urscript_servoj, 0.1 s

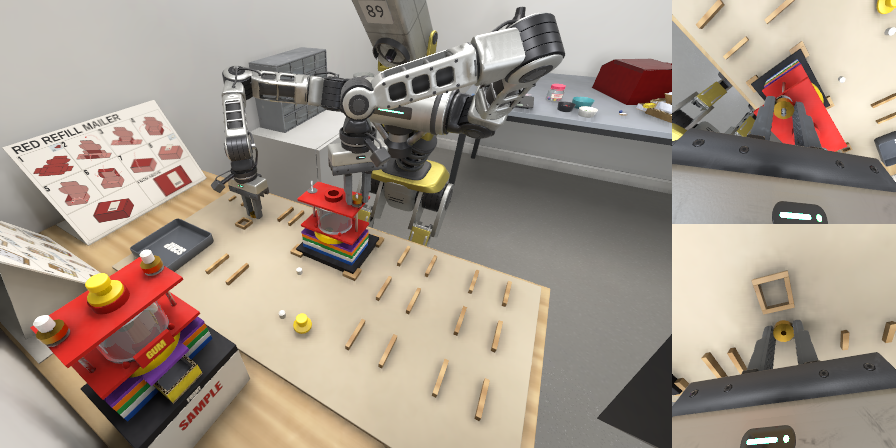R joints 109 59 -123 108 -85 71 45, 417 -287 844, 0 0 -100, 1 -100 0, 25. L joints 134 18 -122 96 -49 74 103, 421 63 1015, 0 0 -100, 69 -72 0, 25. Torso joints 345. Base. Camera 930 336 1398, -66 -43 -62, -52 85 -3
servoj([1.9014, 1.0334, -2.1467, 1.8880, -1.4913, 1.2455, 0.7863]) # right
rq_move(198) # right
servoj([2.3307, 0.3114, -2.1370, 1.6699, -0.8541, 1.2932, 1.8019]) # left
rq_move(198) # left
set_torso([0.345])
set_base([0.000, 0.000, 0.0000])

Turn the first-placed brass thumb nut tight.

servoj([1.9013, 1.0339, -2.1468, 1.8887, -1.4922, 1.2449, 0.7869]) # right
rq_move(218) # right
servoj([2.2589, 0.3506, -2.0405, 1.6704, -0.9379, 1.3559, 1.3568]) # left
rq_move(218) # left
set_base([0.000, 0.000, -0.0002])
